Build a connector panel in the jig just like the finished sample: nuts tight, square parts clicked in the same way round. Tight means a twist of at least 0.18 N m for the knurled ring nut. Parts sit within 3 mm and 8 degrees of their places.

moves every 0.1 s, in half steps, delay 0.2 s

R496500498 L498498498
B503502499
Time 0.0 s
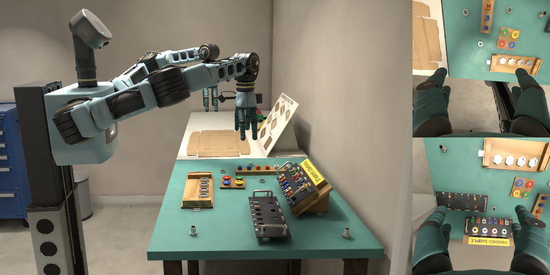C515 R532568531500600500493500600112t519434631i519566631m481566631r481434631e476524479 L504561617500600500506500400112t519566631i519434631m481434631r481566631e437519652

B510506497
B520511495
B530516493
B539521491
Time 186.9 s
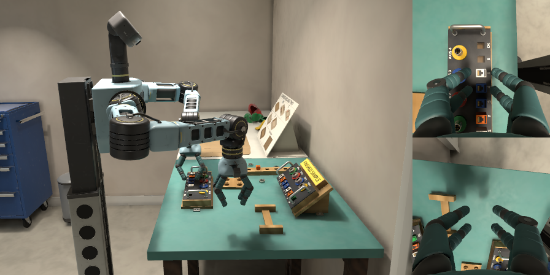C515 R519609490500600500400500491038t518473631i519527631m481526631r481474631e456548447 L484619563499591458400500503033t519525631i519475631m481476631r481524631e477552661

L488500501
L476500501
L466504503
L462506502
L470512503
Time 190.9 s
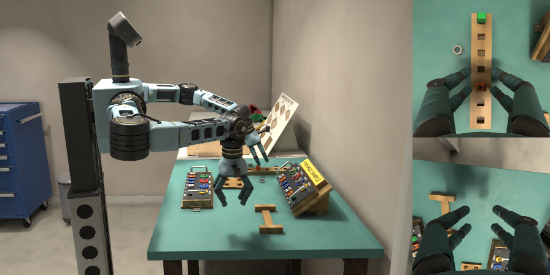C515 R519609490500600500400500491038t518473631i519527631m481526631r481474631e456549447 L558620614542591499499500400033t519525631i519475631m481475631r481524631e477554661

L498504500
L500512502
L500522502
L500528502
L500526502
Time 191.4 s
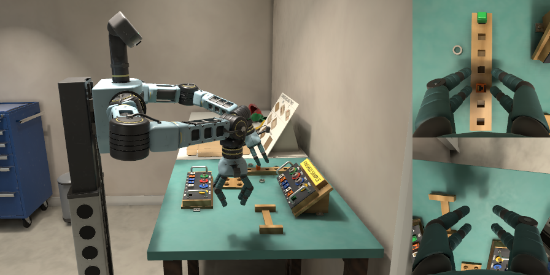C515 R519609490500600500400500491038t518473631i519527631m481526631r481474631e456549447 L559622614542591499499500400033t519525631i519475631m481475631r481524631e477554661

L498518502t500495500i500506500m500505500r500496501
L498510502
Lt500495500m500505500r500496500
Lt500495500i500506500m500505500r500495500
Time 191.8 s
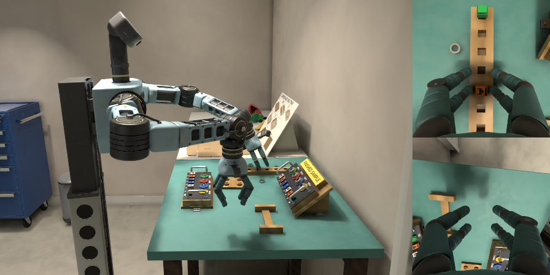C515 R519609490500600500400500491038t518473631i519527631m481526631r481474631e456549447 L559626614542591499499500400029t519522631i519478631m481477631r481523631e477556660

Lt500496500i500504500m500505500r500495500
Lt500494498i500510497m500509497r500490497
Lt500487495i500519492m500519492r500480492
Lt500499500i500499500m500502500r500498500
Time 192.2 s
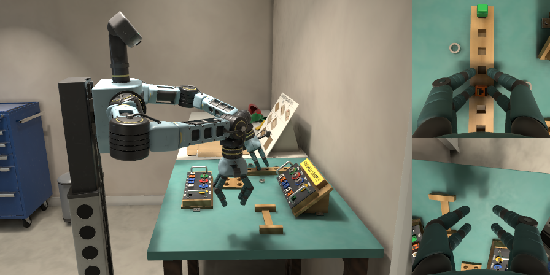C515 R519609490500600500400500491038t518473631i519527631m481526631r481474631e456549447 L559626614542591499499500400017t519517631i519484631m481482631r481518631e477557660

Lt500503502i500494502r500498500
L498494502
L498486502t500503501i500495502m500503500
L498474502r500496500
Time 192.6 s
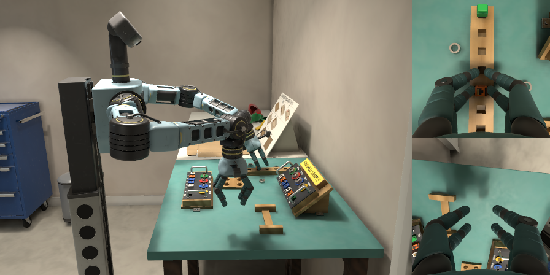C515 R519609490500600500400500491038t518473631i519527631m481526631r481474631e456549447 L559626614542591499499500400010t519514631i519487630m481482631r481518631e477557660

L496464502m500504499
L490452496500504500500m500505499r500495499
L483444487500510500500
L465444471500522500500e493468518
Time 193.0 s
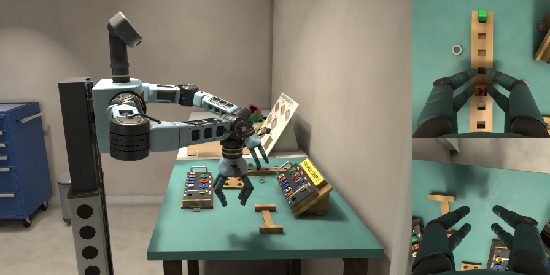C515 R519609490500600500400500491038t518473631i519527631m481526631r481474631e456549447 L559622614542591499499500400015t519515631i519484631m481482632r481517632e477555661

L444454452500534500500m500506498r500495498
L417468428500548500500r500494498
L396480410500562500500
L382490397500570500500m500507498r500494498
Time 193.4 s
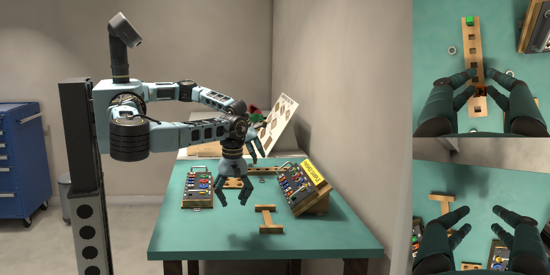C515 R519609490500600500400500491038t518473631i519527631m481526631r481474631e456549447 L553614608542591494486500401015t519515631i519484631m481483632r481517632e476551664

L376496393500574500500
L373500389500576502500r500493497
L371500388500578502500m500507497
L371500388500578502500m500508497
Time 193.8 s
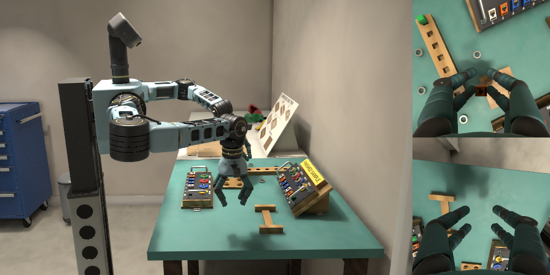C515 R519609490500600500400500491038t518473631i519527631m481526631r481474631e456549447 L535612591538590479450501413015t519515631i519484631m481483632r481517632e474549667

L369500388500578502500r500493497e519498467
L368500390498578502500r500492497
L368500390498578502500m500508497
L370502394498576502500
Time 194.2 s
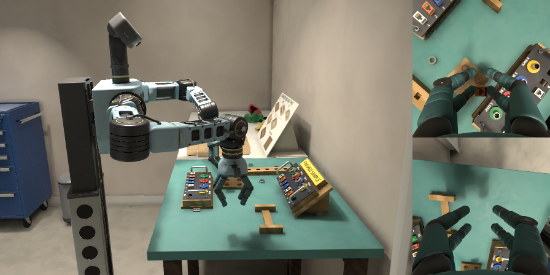C515 R519609490500600500400500491038t518473631i519527631m481526631r481474631e456549447 L514612573525591466418501442015t519515631i519484631m481483631r481517631e476549664

L374504399500572502500r500491497
L390510413500562502500m500509497
L409516430498552502500
L438522453498536502500r500490497
